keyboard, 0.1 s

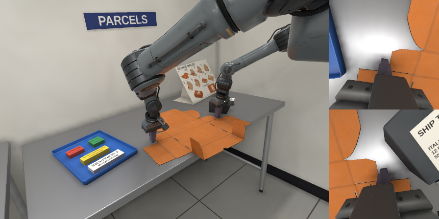R 278 475 1056, -13 97 20, 85 0 52, 0. L -103 475 826, -13 97 21, 86 0 52, 0. Base. Camera 490, -3 36 93, 100 9 0

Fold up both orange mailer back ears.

R> a5 f1 s4 L> d5 w3
